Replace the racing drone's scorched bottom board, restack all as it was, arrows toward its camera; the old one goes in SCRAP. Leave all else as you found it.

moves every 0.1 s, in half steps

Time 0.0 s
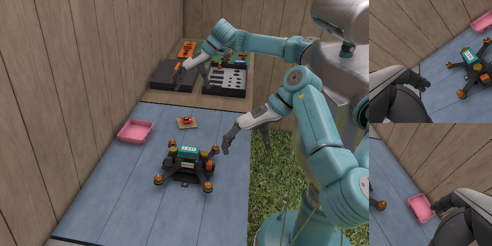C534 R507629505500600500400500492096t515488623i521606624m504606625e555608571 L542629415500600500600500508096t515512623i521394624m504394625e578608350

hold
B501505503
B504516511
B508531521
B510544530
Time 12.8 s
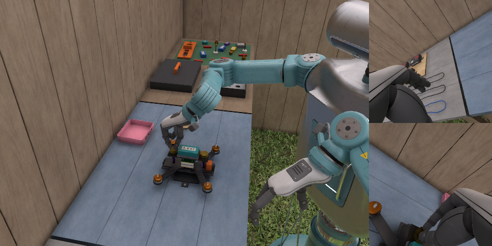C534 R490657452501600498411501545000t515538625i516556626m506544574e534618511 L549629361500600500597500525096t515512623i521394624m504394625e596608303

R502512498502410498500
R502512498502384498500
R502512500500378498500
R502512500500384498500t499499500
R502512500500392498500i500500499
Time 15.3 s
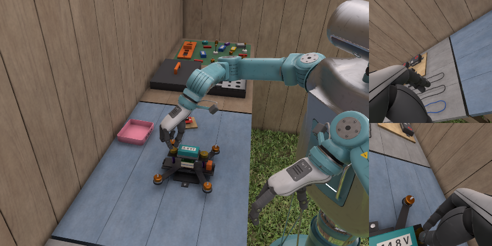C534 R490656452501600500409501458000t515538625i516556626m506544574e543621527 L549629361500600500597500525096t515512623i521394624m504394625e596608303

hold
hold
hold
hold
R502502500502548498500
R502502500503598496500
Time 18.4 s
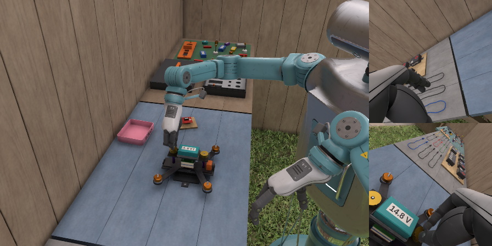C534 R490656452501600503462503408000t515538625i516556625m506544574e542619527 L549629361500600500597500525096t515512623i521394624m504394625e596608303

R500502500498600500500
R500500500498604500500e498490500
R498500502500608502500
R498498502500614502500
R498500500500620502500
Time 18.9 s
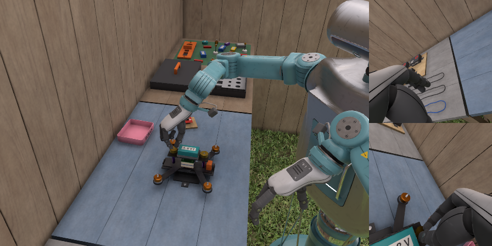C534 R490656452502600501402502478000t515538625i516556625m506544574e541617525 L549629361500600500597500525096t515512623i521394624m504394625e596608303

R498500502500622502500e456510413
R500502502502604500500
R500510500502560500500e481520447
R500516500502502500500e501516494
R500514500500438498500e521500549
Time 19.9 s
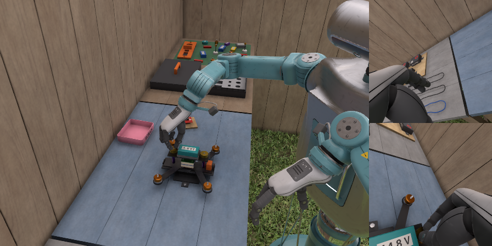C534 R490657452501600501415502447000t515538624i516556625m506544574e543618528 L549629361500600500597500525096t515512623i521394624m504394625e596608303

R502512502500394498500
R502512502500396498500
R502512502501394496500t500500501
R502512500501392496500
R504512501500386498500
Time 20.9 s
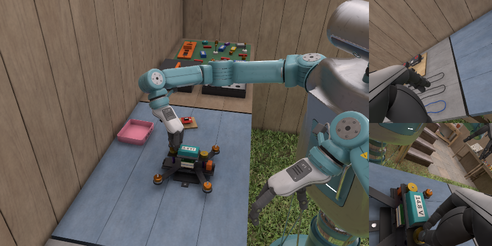C534 R491656452500600503552502415000t516538625i516556626m506544574e533616508 L549629361500600500597500525096t515512623i521394624m504394625e596608303

R498496500500604502500t499499500
R498498502498616502500
R498498500498614502500e542490575
R500500500498608500500
R500500498498604500500
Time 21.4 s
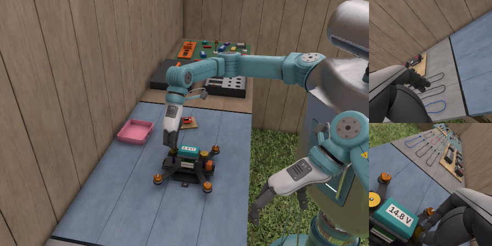C534 R490656452501600503458503409000t515537625i516556626m506544574e543616528 L549629361500600500597500525096t515512623i521394624m504394625e596608303

R498500500498604502500e507512507
R498498500500604502500
R498500502500610500500
R498500502500618502500
R498500502500622502500
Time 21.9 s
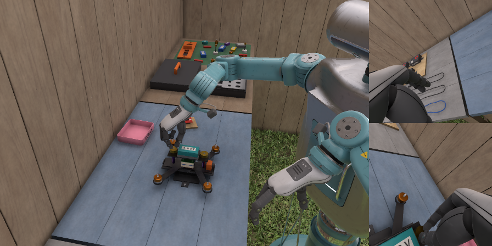C534 R490656452502600501401503485000t515537625i516556626m506544574e540619523 L549629361500600500597500525096t515512623i521394624m504394625e596608303

R498498502500622502500
R500504502502592500500
R502514500502544500500
R500516500502480498500
R500514500502422498500
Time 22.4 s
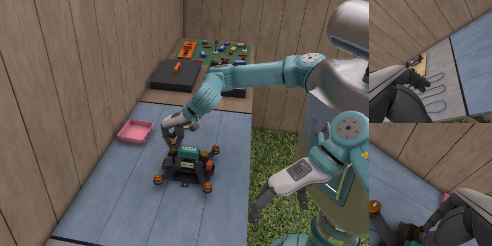C534 R490657452501600500408501540000t515537625i516555625m506544574e535623511 L549629361500600500597500525096t515512623i521394624m504394625e596608303

R500514498501388496500
R502514498501378496500
R504514499501380496500t501501499i500502500
R504514499500386498500
R504514499500392498500
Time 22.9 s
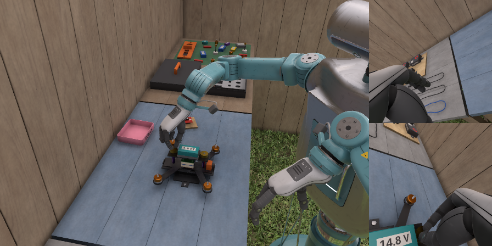C534 R490657452501600502418502442000t515538624i516555625m506544574e544620528 L549629361500600500597500525096t515512623i521394624m504394625e596608303

R502514500500394498500
R502514500501396496500i500503501
R502514500501392496500t500500501
R504512501500386498500i499503502e462500438
R504512501500380498500i499504502e455494417
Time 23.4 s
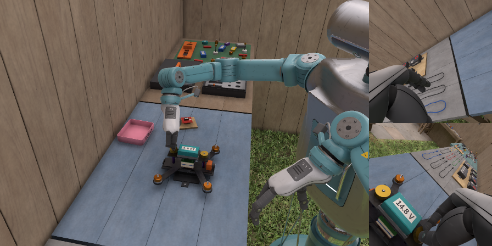C534 R490657452500600502501502400000t515538624i516555625m506544574e539620521 L549629361500600500597500525096t515512623i521394624m504394625e596608303

R504512501500380498500e452488400
R502506500500416498500e467486423
R502498500500466498500
R500496502500532500500i499506501
R498496500500586502500i499502501
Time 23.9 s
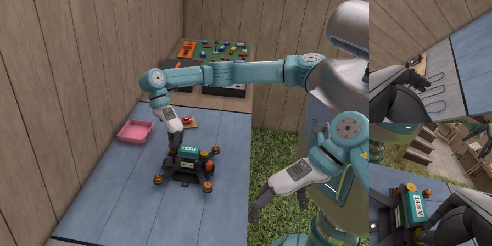C534 R491656452500600502548502412000t516538625i516558626m506544574e533618509 L549629361500600500597500525096t515512623i521394624m504394625e596608303

R498498502500612502500i500499500
R498498500498614500500i500497499e546498585
R500498498496582499500
R500498498496538501500i500499499
hold
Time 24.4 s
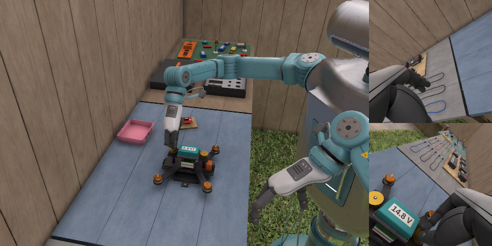C534 R491656452501600502473502404000t516538625i516556626m506544574e542618526 L549629361500600500597500525096t515512623i521394624m504394625e596608303

hold
hold
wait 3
R500500502
hold
hold
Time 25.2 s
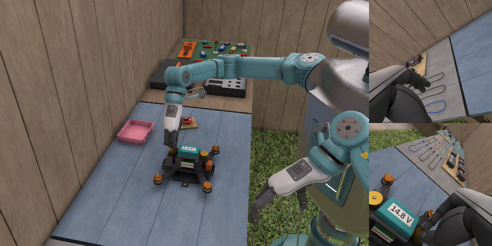C534 R491656452500600501472501404000t516538625i516556625m506544574e542618527 L549629361500600500597500525096t515512623i521394624m504394625e596608303

hold
R498500500502540500500
R498500500502582500500
R498496500500600500500
R498498500500604500500
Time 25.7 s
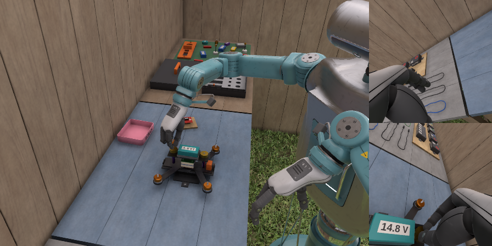C534 R490656452502600502425503433000t516538625i516556625m506544574e544617529 L549629361500600500597500525096t515512623i521394624m504394625e596608303

R498500500500610502500
R498500500500616502500
R498498500500620502500
R500498502500622502500
R500502502502604502500e468526413
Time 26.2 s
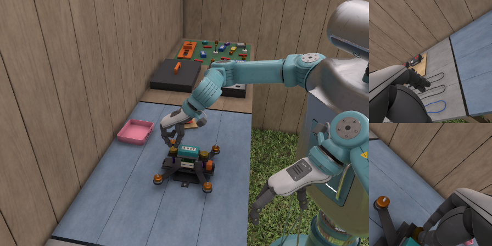C534 R490655452501600499405502532000t516538625i516556625m506544574e536621516 L549629361500600500597500525096t515512623i521394624m504394625e596608303

R500512500502558500500
R502518500502500498500
R502512500500440498500
R502512500500398498500
R502512500500380498500t498499500
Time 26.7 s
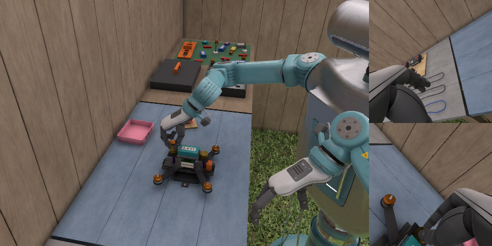C534 R490657452501600500400501498000t517539624i516557625m506544574e538623518 L549629361500600500597500525096t515512623i521394624m504394625e596608303

R502512500502378498500i500499500e538484572
R502512500500384498500t496498500
R502512502500390498500t496497500
R501510504500392498500t496496500
R499510504500392498500
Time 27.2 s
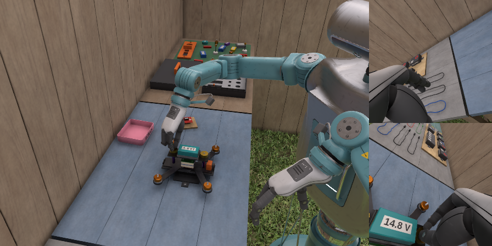C534 R491657452501600503449503414000t516539624i516557626m506544574e544619529 L549629361500600500597500525096t515512623i521394624m504394625e596608303

R500510502498390498500t496496501i500498500
R500510502498386498500
R499510504498382500500i500498499
R500510502498380500500t496496501
R500504502498408500500
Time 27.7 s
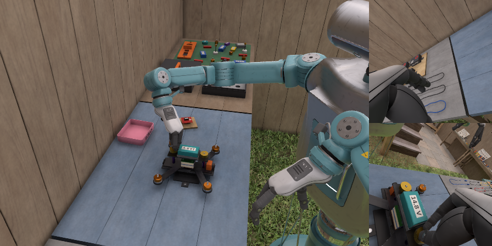C534 R491657452500600502547502412000t516538624i516556625m506544574e535619512 L549629361500600500597500525096t515512623i521394624m504394625e596608303

R498496500500456500500
R496492499500518500500t496496501e507494519
R496494499500576500500t499499501e528504571
R500498502500608502500t502502500i500501500
R500498502500616502500t503503500
